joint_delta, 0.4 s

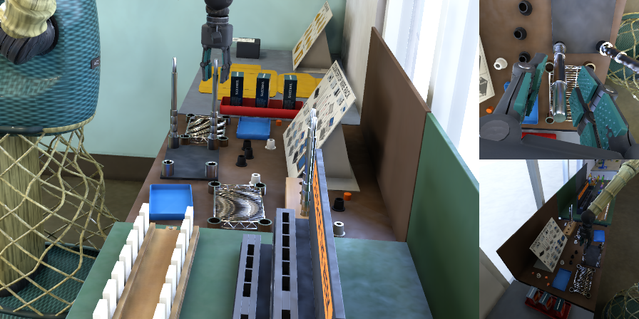R joints 146 17 40 119 -44 -52 -25, 590 -24 244, 0 0 -100, -100 7 0, 40. Torso joints 604. Base. Camera 1044 -1877 753, -18 91 -38, 98 21 5

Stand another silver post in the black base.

R535524529473538428475500 B500500500
